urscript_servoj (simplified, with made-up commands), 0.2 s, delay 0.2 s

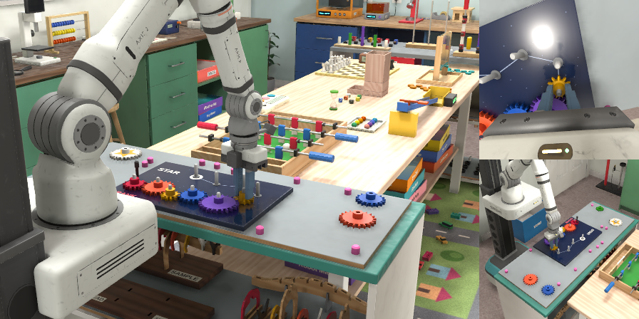R joints 12 41 116 0 23 0, 522 -95 52, 1 0 -100, -22 -98 0, 23. Torso joints 535. Base. Camera -703 -770 637, 82 46 -34, 49 -87 0
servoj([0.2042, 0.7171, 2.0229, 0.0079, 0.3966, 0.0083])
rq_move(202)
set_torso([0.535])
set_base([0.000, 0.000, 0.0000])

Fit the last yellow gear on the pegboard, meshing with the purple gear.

servoj([0.2041, 0.7180, 2.0220, 0.0075, 0.3971, 0.0174])
rq_move(166)
